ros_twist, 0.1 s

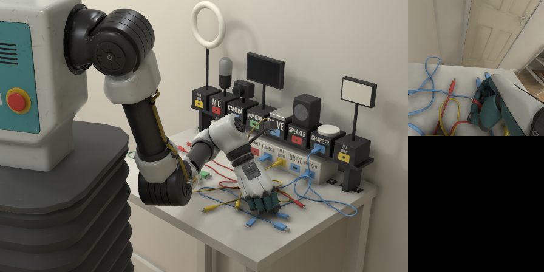R 356 -420 -4, 18 -29 -94, -84 -54 0, 3, tips 18 30 107, 19 53 109, 6 43 74, -10 40 66, -21 39 59. Base. Camera -1021 -607 809, 88 23 -41, 26 -97 1

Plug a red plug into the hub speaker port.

twist: {linear: {x: 0.000, y: 0.000, z: 0.000}, angular: {x: 0.00, y: 0.00, z: 0.00}}
gripper: {position: 0.000}
thumb: {thumb_x: 0.006, thumb_y: 0.045, thumb_z: -0.025}
index: {index_x: 0.010, index_y: -0.036, index_z: -0.031}
middle: {middle_x: 0.000, middle_y: 0.000, middle_z: 0.000}
ring: {ring_x: 0.000, ring_y: 0.000, ring_z: -0.010}
little: {little_x: 0.005, little_y: 0.000, little_z: -0.011}
cmd_vel: {linear: {x: 0.000, y: 0.000}, angular: {z: 0.00}}
